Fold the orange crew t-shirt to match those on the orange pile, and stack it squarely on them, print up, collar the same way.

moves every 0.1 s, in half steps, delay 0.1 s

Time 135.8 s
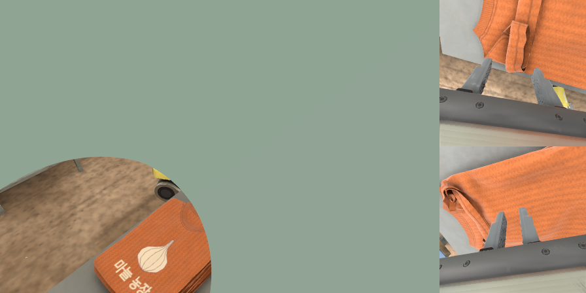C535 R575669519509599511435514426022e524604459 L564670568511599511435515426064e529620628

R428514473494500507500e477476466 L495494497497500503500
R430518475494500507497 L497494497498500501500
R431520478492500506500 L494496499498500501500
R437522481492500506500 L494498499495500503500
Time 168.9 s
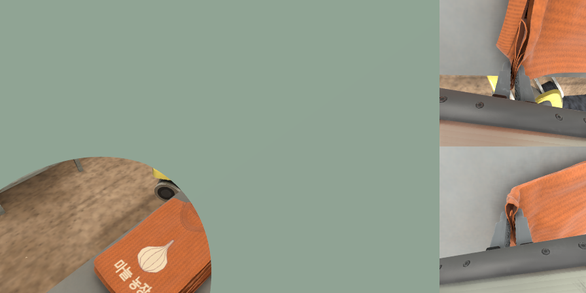C535 R568675492484597482436476427010e526611452 L525675526483597481436475427008e541620608

R508446502518500484500 L508446502518500484500
R510444502520500484500 L510446502519500482500
R512448503520500484500 L512448503518500484500
R510458502515500487500 L512458503515500487500
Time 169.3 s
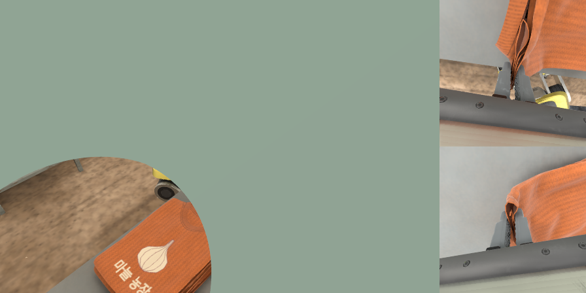C535 R570663492496600496435495425009e520606444 L528663526495600495434493425008e539609600

R508470502511500490500 L508470502513500491500e488468481
R506484501 L503486503e492480490
L502496500
hold
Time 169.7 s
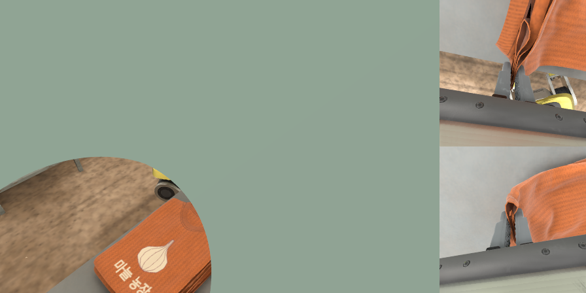C535 R571659492501600501435501424009e518605442 L529659526499600500434500425008e537605598

hold
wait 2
R505486503505502495500 L505486503505500495500
R511470505511502490500 L513470505511500490500
R517456506516502485500 L517458506516502485500
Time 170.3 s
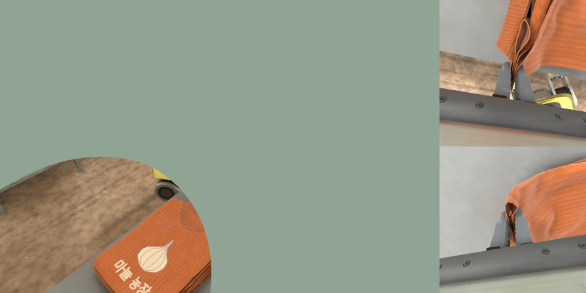C535 R572657493503600503434504425009e517604441 L530657527502600503434503425008e536603597

R522450509518502484500 L522452509518502484500
R523448507520502484500 L524448510521502482500
R523450507521502482500 L524450510521502482500e469456474
R523454506519504482500 L526454510521502482500e460450476
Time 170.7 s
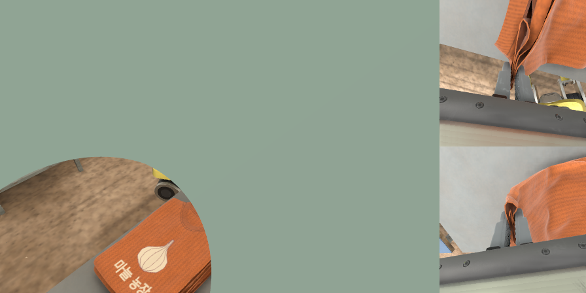C535 R577646494515598517435522428009e514603437 L535646529514598516435521427008e531595591

R523456506519504482500 L528456511521504482500e458452478
R525460506519504482500 L528460511519504480504e458456478
R526464504519504482500 L529464509519504480500e458460480
R524466504519506482500 L531466509519506482500e458464480
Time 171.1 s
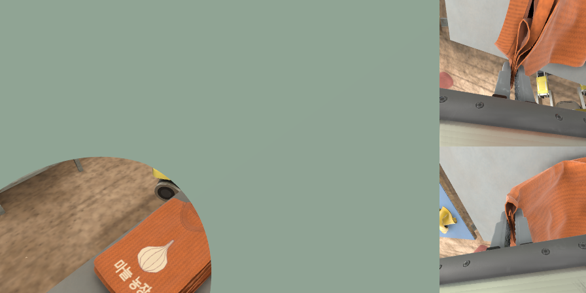C535 R582637495528591529437541434009e512603434 L541637531528591529437541434008e522585586

R524466504519506480500 L531468509519506482500e459468480
R524466504519506480500 L533468510517506479500e461472481
R525470500519506482500 L533468510517506479500e472482481
R527472500517506481500 L533470508519506482500e481490483
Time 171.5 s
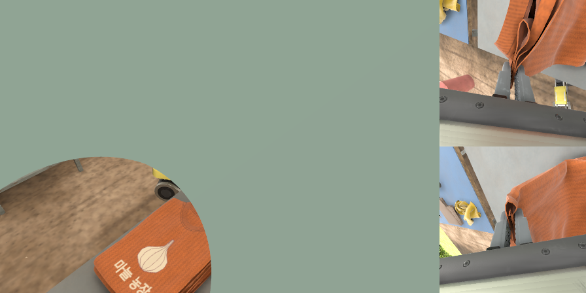C535 R587630496542581540441558444009e510605430 L548630533542582539442558443008e514579582

R527472500517506481500 L535472510519506482500
R524472502519506480500 L535472510519506480500
R524474502519506480500 L535474510517506479500
R527476500517506481500 L535476508517506481500
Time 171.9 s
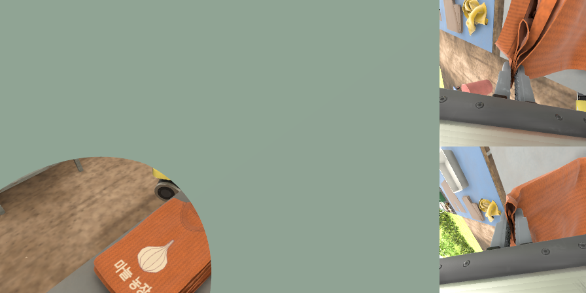C535 R593624496555568547449573455009e508607426 L555624535555569548449573454008e512578579

R527476500517506481500 L537476509517506481500
R527476500517508479500 L537476509517508479500
R527476500515508479500 L537476509515508479500
R527478500515508479500 L537478509515508479500
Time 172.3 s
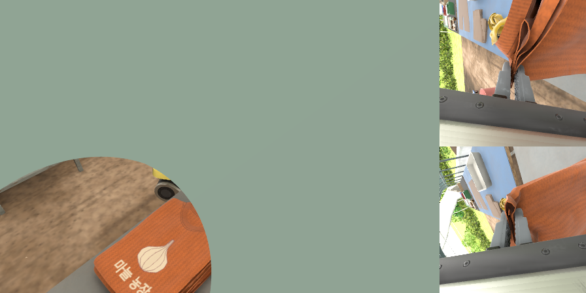C535 R599618496567553552458585467009e507609424 L564618537566554552458584467008e510578578

R527478500515508479500 L539478509515508479500
R527478500515508479500 L537478509515510479500
R527478500515510479504e498494501 L539478509515510479500
R527480500515510479500e497490503 L541480510515508479500
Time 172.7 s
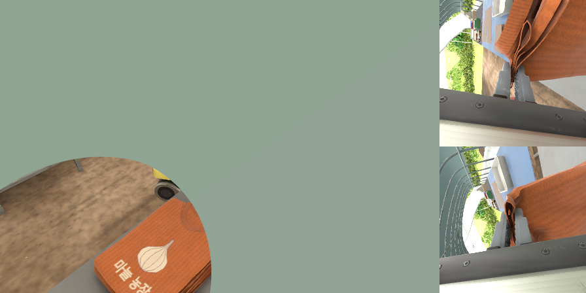C535 R605614496577536552471593479009e507609424 L572613539577537552470593479008e510577578

R524482502515508481500 L539482509515508481500
R521486499512506484500 L531486507512506484500e509504504
R515488499507504487500 L521490507507504487500
R508494500504502493500 L510496502504502493500
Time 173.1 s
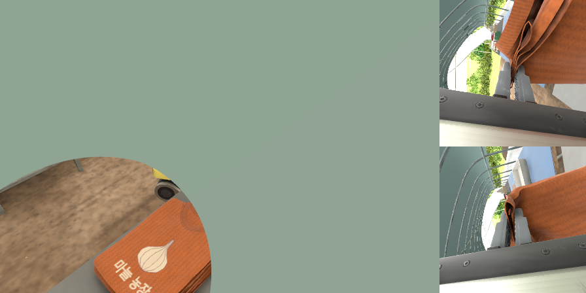C535 R610610496584521550482598489009e507608424 L580610541583521551482598489008e511578578

L502498500
hold
hold
hold
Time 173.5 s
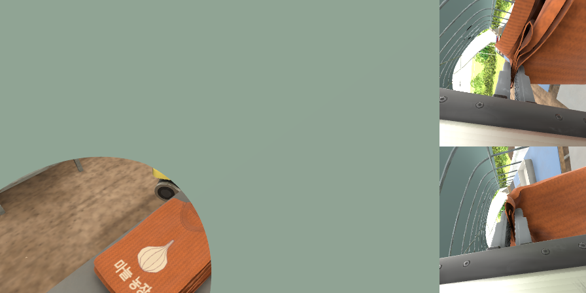C535 R610610496584519550484598490009e507608425 L581610541584519551484598490008e511578578

L500500500
hold
Re492484506
Re487466513
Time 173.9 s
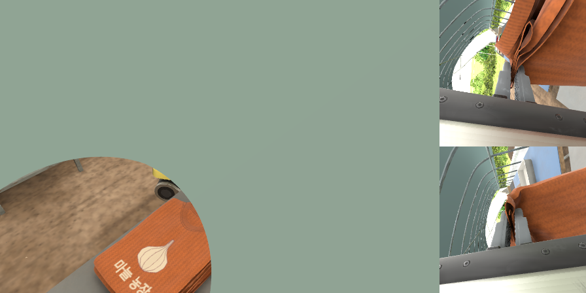C535 R610610496584519550484598490009e507607425 L581610541584519551484598490008e511578578

Re483458519
Re483458521
Re484460523
Re486464523
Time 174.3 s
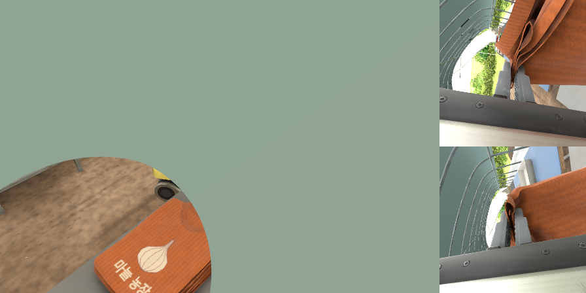C535 R610610496584519550484598490009e503598429 L581610541584519551484598490008e511578578

Re489472520
Re492482515
hold
hold
